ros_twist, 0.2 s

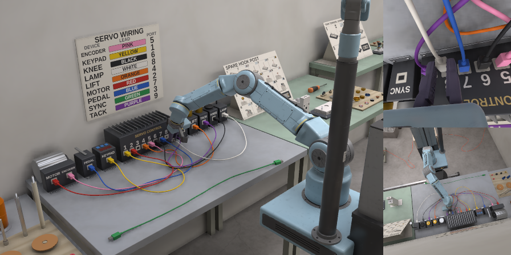R 794 104 853, 42 0 -91, 0 100 0, 16. Base. Camera -606 1180 1705, 69 -59 -41, -66 -75 -3

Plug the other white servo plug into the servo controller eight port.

twist: {linear: {x: 0.039, y: -0.002, z: 0.002}, angular: {x: 0.00, y: 0.00, z: 0.00}}
gripper: {position: 0.000}
cmd_vel: {linear: {x: 0.000, y: 0.000}, angular: {z: 0.00}}
